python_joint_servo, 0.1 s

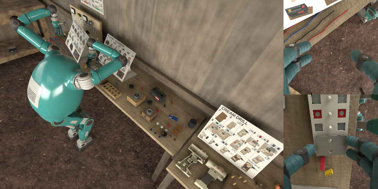R joints 122 36 -61 118 106 -99 -70, 323 28 105, -5 0 -100, -100 -2 5, 48, tips 0 -34 145, 12 31 146, -12 33 146. L joints 95 144 -48 117 -51 102 -120, 264 465 233, 0 -1 -100, -65 -76 1, 63, tips 0 41 146, 12 -39 147, -12 -39 147. Torso joints 356. Base. Camera -333 -1056 1075, 55 41 -73, 68 -72 11
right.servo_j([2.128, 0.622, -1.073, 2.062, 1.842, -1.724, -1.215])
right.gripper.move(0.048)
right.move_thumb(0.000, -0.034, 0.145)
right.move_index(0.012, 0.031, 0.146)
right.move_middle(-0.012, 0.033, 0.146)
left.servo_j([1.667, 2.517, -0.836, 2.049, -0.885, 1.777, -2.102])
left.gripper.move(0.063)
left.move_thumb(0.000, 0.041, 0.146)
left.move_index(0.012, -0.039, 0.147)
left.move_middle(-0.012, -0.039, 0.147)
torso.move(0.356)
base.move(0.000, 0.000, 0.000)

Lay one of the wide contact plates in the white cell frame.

right.servo_j([2.121, 0.620, -1.079, 2.067, 1.832, -1.720, -1.214])
right.gripper.move(0.034)
right.move_thumb(0.000, -0.029, 0.145)
right.move_index(0.012, 0.029, 0.146)
right.move_middle(-0.012, 0.028, 0.146)
left.move_index(0.012, -0.040, 0.147)
